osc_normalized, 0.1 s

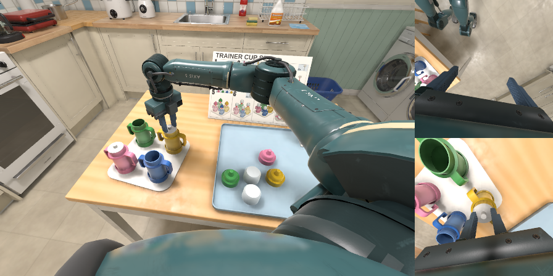R 559 -167 125, 0 0 -100, 31 -95 0, 30. L 262 361 372, 0 0 -100, 0 100 0, 110. Base. Head -32 45. Camera 98 -43 523, 60 -37 -71, -53 -85 0

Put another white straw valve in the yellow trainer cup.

[0.000, 0.001, 0.049, 0.000, 0.000, 0.000, 0.45, 0.000, 0.000, 0.000, 0.000, 0.000, 0.000, -1.00, 0.000, 0.000, 0.000, 0.000, 0.000]
